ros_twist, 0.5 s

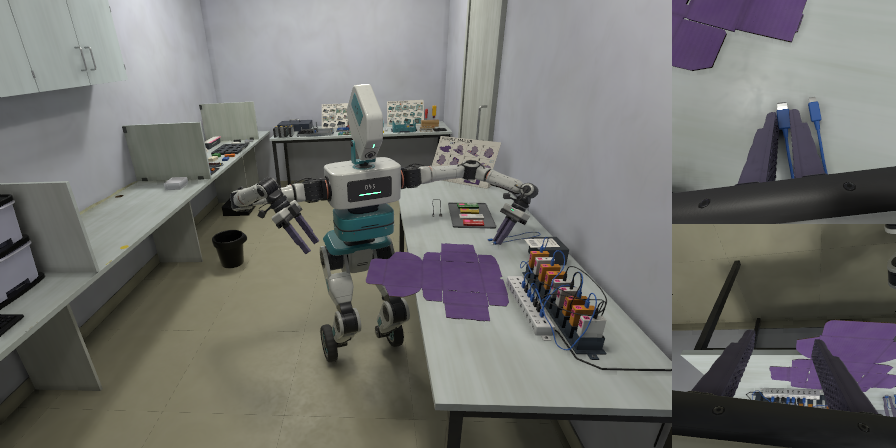R 427 -330 212, 33 47 -82, -82 57 0, 70. L 314 554 16, -1 -50 -87, -100 2 0, 15. Base. Camera 1702 -540 860, -89 22 -40, 26 96 -6

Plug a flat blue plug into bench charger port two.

right_twist: {linear: {x: 0.000, y: 0.000, z: 0.000}, angular: {x: 0.00, y: 0.00, z: 0.00}}
right_gripper: {position: 0.070}
left_twist: {linear: {x: 0.013, y: -0.004, z: 0.092}, angular: {x: 0.05, y: -0.05, z: -0.11}}
left_gripper: {position: 0.000}
cmd_vel: {linear: {x: 0.000, y: 0.000}, angular: {z: 0.000}}
